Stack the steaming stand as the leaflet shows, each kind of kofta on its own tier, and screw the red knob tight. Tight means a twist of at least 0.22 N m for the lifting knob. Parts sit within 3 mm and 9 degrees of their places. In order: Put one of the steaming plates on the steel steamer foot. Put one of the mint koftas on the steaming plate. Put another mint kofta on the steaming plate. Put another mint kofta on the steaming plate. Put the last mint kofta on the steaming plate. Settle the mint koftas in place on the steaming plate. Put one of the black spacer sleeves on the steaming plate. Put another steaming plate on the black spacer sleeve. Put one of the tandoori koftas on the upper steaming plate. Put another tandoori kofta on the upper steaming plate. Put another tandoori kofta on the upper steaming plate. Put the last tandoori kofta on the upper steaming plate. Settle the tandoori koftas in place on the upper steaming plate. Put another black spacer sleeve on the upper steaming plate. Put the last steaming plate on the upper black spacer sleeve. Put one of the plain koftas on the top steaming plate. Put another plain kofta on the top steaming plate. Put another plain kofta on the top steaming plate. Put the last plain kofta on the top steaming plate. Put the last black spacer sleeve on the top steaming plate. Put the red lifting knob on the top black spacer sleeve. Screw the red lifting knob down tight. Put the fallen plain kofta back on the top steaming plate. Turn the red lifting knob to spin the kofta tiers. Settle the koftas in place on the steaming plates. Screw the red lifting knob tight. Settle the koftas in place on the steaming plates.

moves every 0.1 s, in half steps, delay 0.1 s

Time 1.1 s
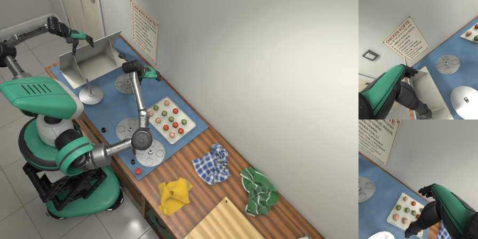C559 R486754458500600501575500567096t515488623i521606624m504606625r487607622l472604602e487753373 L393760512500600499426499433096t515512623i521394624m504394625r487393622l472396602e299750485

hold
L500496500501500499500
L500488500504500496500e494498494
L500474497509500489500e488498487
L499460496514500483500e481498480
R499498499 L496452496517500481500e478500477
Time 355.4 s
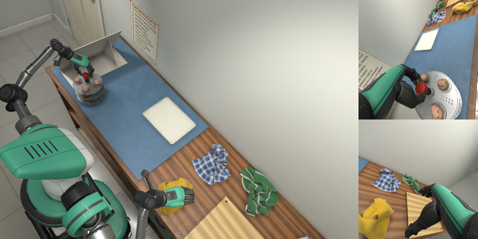C559 R529761311523597507593476528096t515488623i521606624m504606625r487607622l472604602e486768231 L396784486500600499400500506028t515475624i524432625m506432625r491459558l479459552e325769431

L499498499501520501500t500497500i500502500m500502500r500500499
L497498500501488501500t500501500i500499500m500499500r501501501l500501501
L497498500499450501500t500501500i500499500m500499500
L499498499499422501500t500502500i500498500m500498500
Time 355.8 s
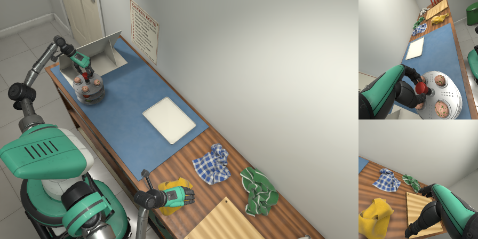C559 R529761311523597507593476528096t515488623i521606624m504606625r487607622l472604602e486768231 L396784486500600500403500524029t515476624i524432625m507432625r490459557l478459552e330771434

L499500499499406499500t500502500i500497500m500498500e432468443
L500500500500402500500t500503500i500496500m500496500
L500500500499402499500
L501502499500402500500t500502500m500497500r500500502l500500502
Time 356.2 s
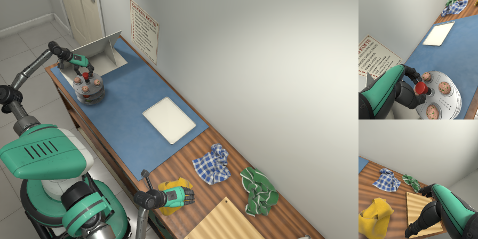C559 R529761311523597507593476527096t515488623i521606624m504606625r487607622l472604602e486769231 L395784486500600499406499466035t515478624i524428625m507429625r491460558l478460552e318766425

L501500499501402499500t500502500l500500503
L501500499501404499500i499499500r499499505l500501503
L500500500500404500500r499500504l500500502
L500500500500406500500l500500502
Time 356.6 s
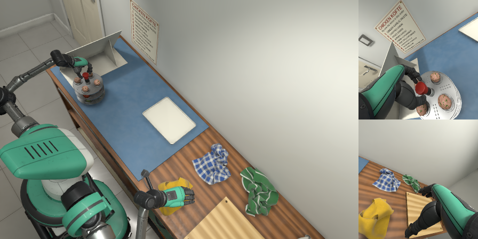C559 R529761311523597507593476527096t515488623i521606624m504606625r487607622l472604602e486769231 L396784486500600500447500415040t515480624i524426625m507426625r491459561l478460555e315762421

L501500501500420500500r500500502l501500502
L501500501500440500500t500497500i500502500m500503500r500500503l501501503
L500500500499468501500t500495500i500504500m500505500l501501503
Li500504500m500505500
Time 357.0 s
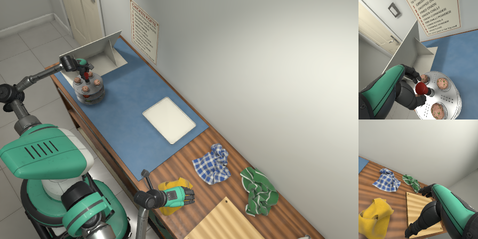C559 R529762311523597507593476528096t515488623i521606624m504606625r487607622l472604602e486769231 L396784486501600501500501400039t515480624i523426625m507426625r490459565l479461558e322766428

Lt500496500i500504500m500505500
L499500499500506500500t500501500i500504500
L500500500500518500500t500498500i500501500m500501500
L500500500500534500500t500492498i500502499m500503498r500500498l500499498
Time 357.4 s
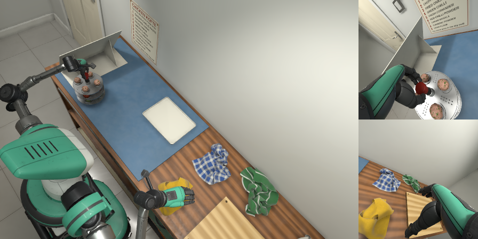C559 R529761311523597507593476527096t515488623i521606624m504606625r487607622l472604602e486769231 L396784486500600500504500400031t515477624i523431625m507432626r490459566l479461560e323767429

L500500500500560500500t501486497i500504499m499505498r500500497l501500497
L499500499500580500500t500486497i499505499l501500497
L500498500500592500500t500486497i499506499m500506498r500500497l501500497
L500498500501594499500m500507498r500500497
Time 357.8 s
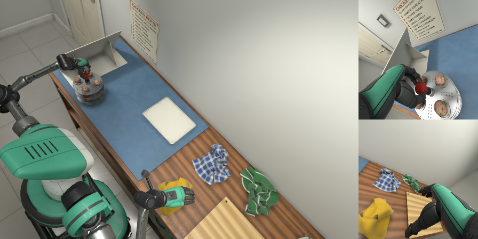C559 R529761311523597507593476528096t515488623i521606624m504606625r487607622l472604602e486769231 L396784486500600500467500406028t516475624i524431625m506432625r490460564l479461557e316762423

L499498501500594497500t499488497l500500498
L499498501500594497500r500500497l500500498
L501498501501594499500l500500498
L500498500501594499500
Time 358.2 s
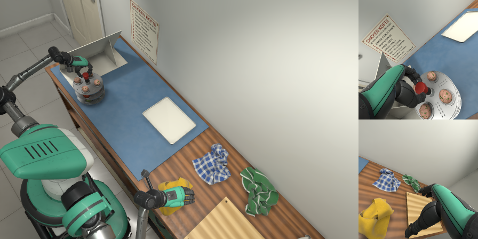C559 R529761311523597507593476528096t515488623i521606624m504606625r487607622l472604602e486769231 L396784486500600499417500445028t516474624i523432625m506432625r490460561l479461554e315762421

L500496500500594500500r500499497l500499498
L499496501501592501500
L500498500501576501500
L500498500500556500500
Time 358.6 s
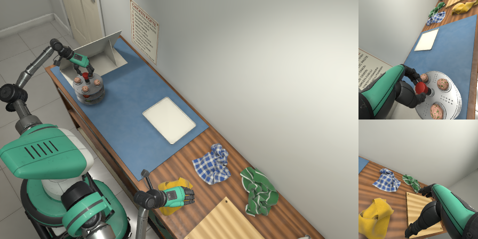C559 R529761311523597507593476528096t515488623i521606624m504606625r487607622l472604602e486769231 L396784486500600500400500506028t516475624i523432625m506432625r490459557l479460552e325769431

L500498500500530500500t498488497r499499499l500499499
hold
L500498500501502501500
hold
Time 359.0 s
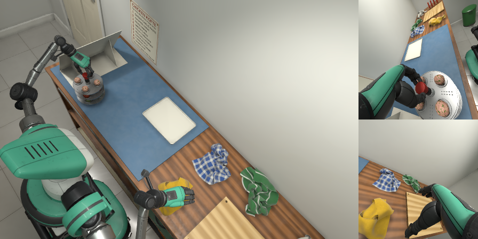C559 R529761311523597507593476528096t515488623i521606624m504606625r487607622l472604602e486769231 L396784486501600500405501531028t516475624i523432625m506432625r490458556l478459551e332772436

hold
L500498500500490500500t499494499i500503499m500503499
L500498500500476500500t499500500i500501500m500501500
L499498499500448500500t500501500i500499500m500499500
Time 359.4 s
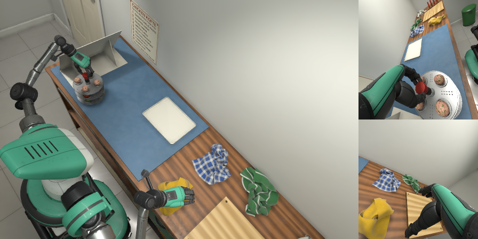C559 R529761311523597507593476528096t515488623i521606624m504606625r487607622l472604602e486769231 L396784486500600500404500530028t516475624i524432625m506432625r490458556l478459551e332772436

L499500499497420500500t500501500i500498500m500498500
L499500499499406499500t501501500i500497500m500497500e429462441
L499502499499402499500t501503500i500497500m500497500
L500500500499402499500t500504500i500496500m500495500r500501504l500500502
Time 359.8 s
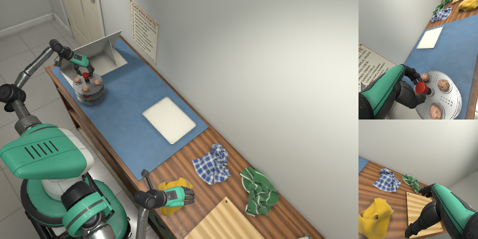C559 R529761311523597507593476528096t515488623i521606624m504606625r487607622l472604602e486768231 L396784486499600499402499483032t516477624i524429625m506430625r490458556l478459551e320766427

L501502499500402500500l500501503
L503500500500404500500r501503504l501502506
L501500499500404500500t499501500r500501505l500501504
L500500500500404500500l500500502
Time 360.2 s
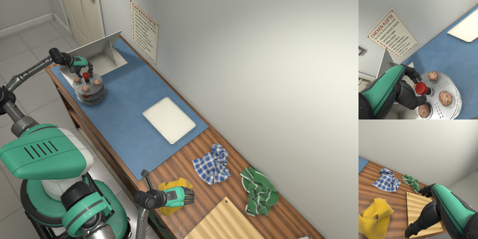C559 R529762311523597507593476528096t515488623i521606624m504606625r487607622l472604602e486768231 L396784486500600500434499425040t516480624i524426625m506425625r490460560l478460554e314762420

L500500500500406500500r500499503l500500502
L500500500500420500500r500500502
L500500500500440500500t500497500i500503500m501503500r500500502l501501503
L500500500500468500500t500495500i500505500m501505500
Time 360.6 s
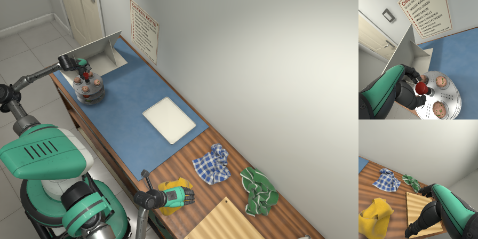C559 R529761311523597507593476527096t515488623i521606624m504606625r487607622l472604602e486768231 L396784486501600500490500400040t515481624i524425625m506425625r490460564l478460558e320764426

Lm500505500
L499500499499500501500t500496500i500505500m500505500
L499500499499504501500t500499500i499500500m500501500
L500500500499518501500t500495499i500502500m500502499r500499499l500500499
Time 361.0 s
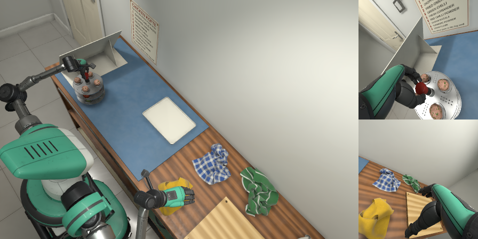C559 R529761311523597507593476528096t515488623i521606624m504606625r487607622l472604602e486768231 L396784486501600501505500400031t515477624i524431625m506431625r490460566l479461559e323767429

L500500500500534500500t501489498i499504499m500504498r500500497l500500497
L500500500500560500500t501487497i500506499m500506498l501500497
L500500500500580500500t500487497r500500497
L500498500501592499500t500486496i499507498m500507498r500500497l501499497
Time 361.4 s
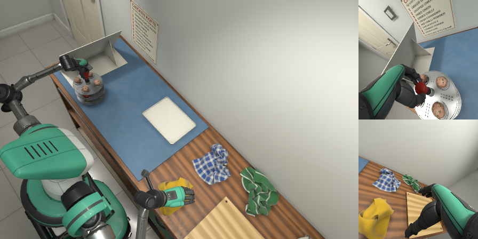C559 R529761311523597507593476528096t515488623i521606624m504606625r487607622l472604602e486768231 L396784486500600500482500402028t516475624i523431625m506432625r490460563l479461557e318763425

L500498500501594499500t499487497
L500498500501594499500r500500497
L500498500501594499500r500499497l500500498
L500498500501594499500
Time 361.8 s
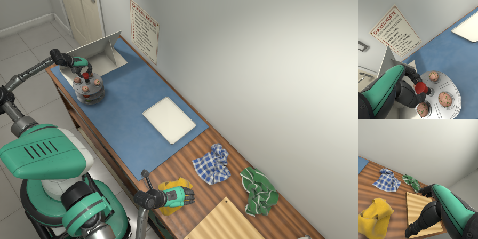C559 R529761311523597507593476528096t515488623i521606624m504606625r487607622l472604602e486768231 L396784486499600500427499432028t516474624i523432625m506432625r490460560l479460554e314761420

L499498501501596499500
L499498501500596500500r500499498l500499498
L499498501500592500500
L500498500500574500500
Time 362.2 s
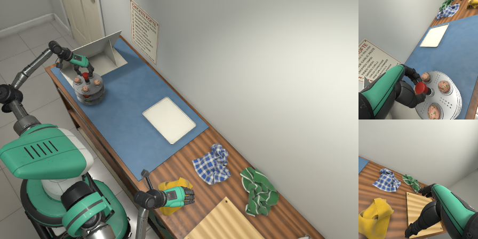C559 R529761311523597507593476528096t515488623i521606624m504606625r487607622l472604602e486768231 L396784486500600500400500490028t516474624i523432625m506432625r490459558l479460552e321767428

L500498500501552501500t500490498i500505499m500505499
L500498500501520501500t500497500i500502500m500502500
L500498500501490501500t500501500i500499500m500499500r500500501l500500501
L499498499500450500500i500498500m500498500
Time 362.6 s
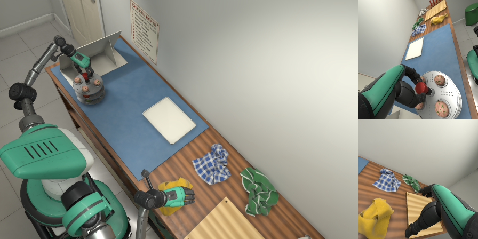C559 R529761311523597507593476528096t515488623i521606624m504606625r487607622l472604602e486768231 L396784486500600499404500528029t516475624i524432625m507432625r490459557l478459551e331772435

L499498499499420501500t500501500m500498500
L499500499499406499500t500502500i500497500m500497500e431458439
L501500499499404499500t500504500i500496500m500496500
L501502499499402499500r500500501l500501501
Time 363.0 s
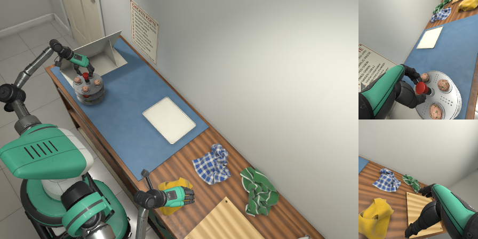C559 R529761311523597507593476527096t515488623i521606624m504606625r487607622l472604602e486768231 L395784486500600500401500483033t516477625i524429625m507429625r490459558l478459552e320766427

L500498500500402500500t500503500r500500503l501502503e472470465
L499500499500402500500m500499500r500501504l501502503
L500500500501404499500l501501505
L500502500500404500500l500499503
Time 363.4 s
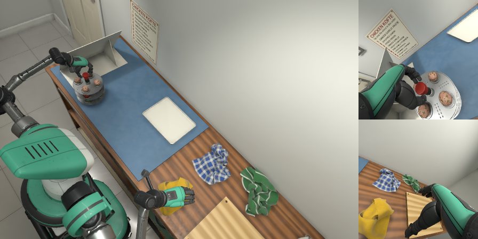C559 R529761311523597507593476527096t515488623i521606624m504606625r487607622l472604602e486768231 L396784486500600499434500425040t515481624i524426625m507426625r491459560l479461555e314760420

L501500501500406500500r499500502l500500503
L501500501500420500500
L500500500500440500500t500497500i500502500m500503500r500500504l500500502
L499500499499466501500t500495500i500505500m500505500r500500503
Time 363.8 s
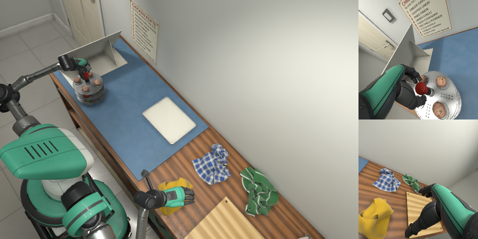C559 R529762311523597507593476527096t515488623i521606624m504606625r487607622l472604602e486769231 L396784486501600500490500400040t515481625i524426625m507426625r490460563l479461558e319763425

L499500499499488501500t500495500m500505500
Lt499495500i500505500m500505500
L500500500500506500500t500499500i500499500m500501500
L500500500500518500500t500495499i500501500m500502499r500500499l500500499
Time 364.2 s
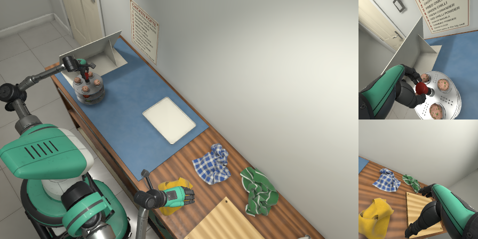C559 R529761311523597507593476528096t515488623i521606624m504606625r487607622l472604602e486769231 L396784486501600500505500400031t516477625i524431625m507431625r490460566l478461560e323766429

L500500500500534500500t501489497i499504499m500504498r500500497l501500497
L500500500500560500500t501486497i499506499m499506498e464466460
L500500500500580500500t500487497r500500497
L499498501500592500500t499486497i500507499m500507498r500500497l501500498
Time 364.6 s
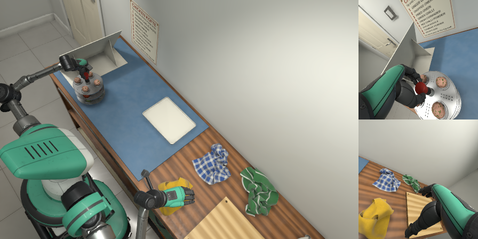C559 R529761311523597507593476528096t515488623i521606624m504606625r487607622l472604602e486769231 L396784486500600500482500402028t516475624i523431625m506432625r490460563l479461557e318762424

L499498501501594499500l501500498
L500498500501596499500t499487497r500500497l500500498
L500498500501594499500r500500497l500500498
L500498500501594499500
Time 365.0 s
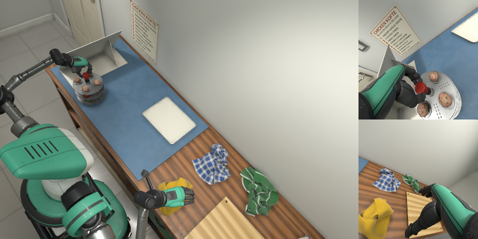C559 R529761311523597507593476528096t515488623i521606624m504606625r487607622l472604602e486768231 L396784486500600500427499432027t516474624i524432625m506432625r490460561l479461555e314760420

L500498500501594499500r500499498l500499498
L500498500501596499500
L499498501501592501500t499489497i499505498m500506498r500499498l500499498
L499498501501576501500t499488497i499506498m500507498r500499498
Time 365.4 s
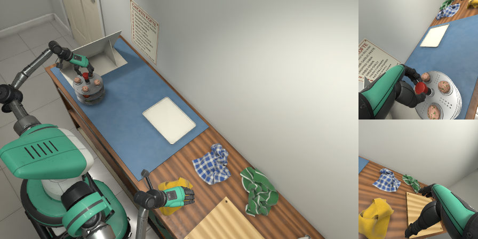C559 R529761311523597507593476528096t515488623i521606624m504606625r487607622l472604602e486769231 L396784486500600500400500490027t516474624i524432626m506432625r490459558l479460553e321767428

L500498500501554501500t499487497l500499499
L500498500500530500500r499498499l500499499
hold
hold
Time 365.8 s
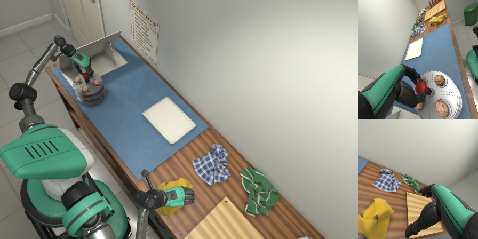C559 R529761311523597507593476528096t515488623i521606624m504606625r487607622l472604602e486769231 L396784486501600500405501530028t516474624i524432625m507432625r490458556l478459551e332773436

hold
L500498500501490501500t500493499i499503500m500504499
L500498500500476500500t501500500i500499500m500501500
L500500500500448500500t500501500m500499500
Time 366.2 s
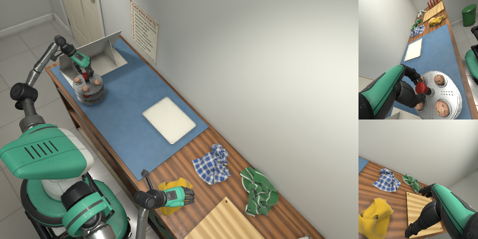C559 R529761311523597507593476528096t515488623i521606624m504606625r487607622l472604602e486768231 L396784486500600500404500529028t516475624i524432625m507432625r490457556l478458551e332773436

L500500500497422500500t500501500i500498500m500498500
L499500499499406499500t500501500i500498500m500497500e428452436
L500500497499402499500t500502500i500497500m500497500
L500500497500402500500t500505500i500495500m500495500r500502504l500501503
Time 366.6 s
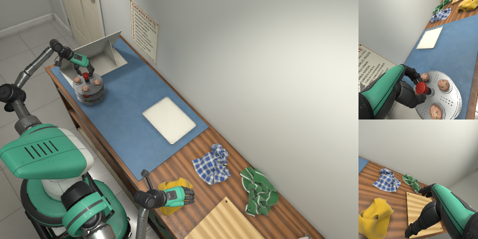C559 R529761311523597507593476528096t515488623i521606624m504606625r487607622l472604602e486769231 L396784486500600499401500483032t516477625i524430625m507430626r490457556l478458551e320766427

L501500499500402500500t500504500i500497500r500501504
L500500500500404500500r500502507l501502506e486476480
L500500500500404497500
L500498500501404499500r500500504l500500503
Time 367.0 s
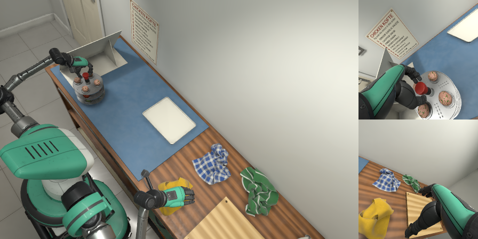C559 R529761311523597507593476528096t515488623i521606624m504606625r487607622l472604602e486769231 L395784486499600499434499425040t515481625i524426625m507425626r490459560l478460554e314759419

L500502500500406500500r500500502l500500502
L501500501500420500500r500500502
L501500501500440500500t500496500i499503500m500504500r500501502l501501502
L500500500499466501500t500494500i499505500m500506500
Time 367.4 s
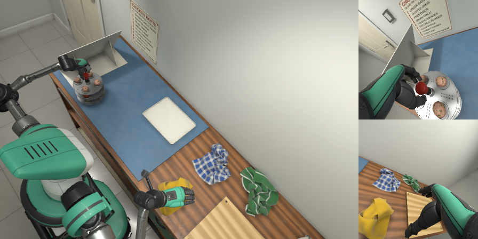C559 R529762311523597507593476528096t515488623i521606624m504606625r487607622l472604602e486768231 L396784486501600501490501400041t515481625i524426625m507425626r490459564l478460558e319761425

Lm500506500r500500501
L499500499499500501500t499495500i500505500m500506500
L499500499500506500500t500497499i500501500m500501499
L500502500500518500500t500493498i500502499m499502498r500500498l500499499
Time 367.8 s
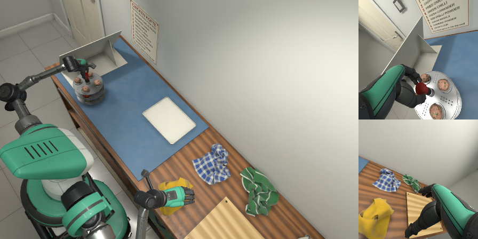C559 R529761311523597507593476528096t515488623i521606624m504606625r487607622l472604602e486768231 L396784486500600501505501400031t516477625i523431625m507431626r490460566l479461559e323766429

L500500500500534500500t500488497i500504499m499505498r500500497l501500497
L500500500499560501500t500486496i499505498m500506498e463466458
L499500501500580500500t500486497i499506499r500500497l501500497
L499498501500592500500m500507498r500500497
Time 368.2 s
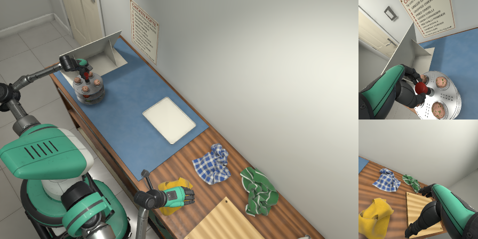C559 R529762311523597507593476528096t515488623i521606624m504606625r487607622l472604602e486768231 L396784486500600500482500402028t516475624i524432625m506432625r490460564l479461557e318760424

L499498501501594499500l500500498
L499498501501596499500t499487497r500500497l500500498
L499498501500594497500l500499498
L500498500501594499500
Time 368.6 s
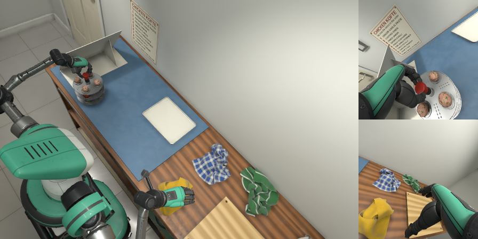C559 R529761311523597507593476528096t515488623i521606624m504606625r487607622l472604602e486768231 L396784486499600500427500432028t517474624i523431625m506432625r490460561l479461555e314759419

L500498500501596499500r500499498l500499498
L500498503500596500500
L500498503500592500500
L500498500500576500500t498488497i499507498r500499498l500499499
